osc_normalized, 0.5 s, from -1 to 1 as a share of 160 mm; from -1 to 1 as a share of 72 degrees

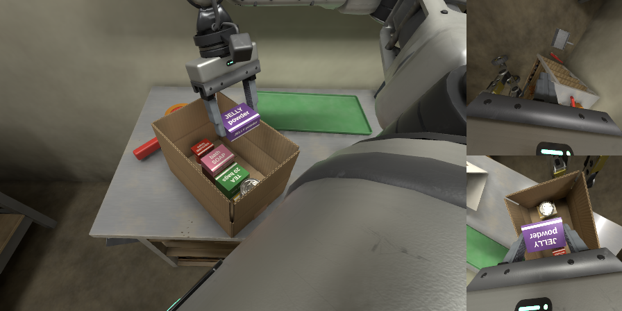R 305 -256 1060, -36 2 -93, 9 100 -1, 69. L 388 352 1092, 22 -13 -97, 84 -48 26, 0. Base. Head -43 53. Camera 94 -50 1338, 44 -41 -80, -68 -73 0

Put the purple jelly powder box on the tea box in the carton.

[0.000, 0.078, -0.624, 0.001, 0.003, 0.072, -0.08, 0.000, 0.000, 0.000, 0.000, 0.000, 0.000, 0.99, 0.000, 0.000, 0.000, 0.000, 0.000]
